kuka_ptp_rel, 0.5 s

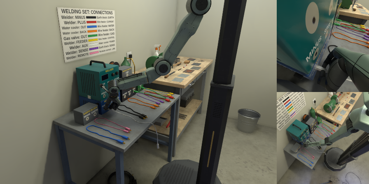R joints -30 22 52 -31 -71 143, 629 189 831, 43 25 -87, -4 -96 -29, 1, tips 23 41 128, 24 68 130, 8 54 76, -14 52 68. Torso joints 836. Base. Camera -163 1213 1480, 43 -83 -37, -89 -46 0

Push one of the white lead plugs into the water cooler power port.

PTP_REL {A1 -0.31, A2 -0.83, A3 1.26, A4 0.03, A5 -0.49, A6 0.07}
GRIP(0.0)
